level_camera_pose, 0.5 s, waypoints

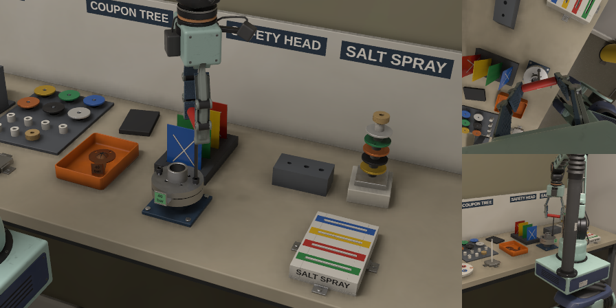R -42 582 1071, 0 100 0, 26 0 -97, 78. Base. Camera 775, 2 52 86, 100 -3 0
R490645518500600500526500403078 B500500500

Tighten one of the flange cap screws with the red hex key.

R490647518500600500525500403068
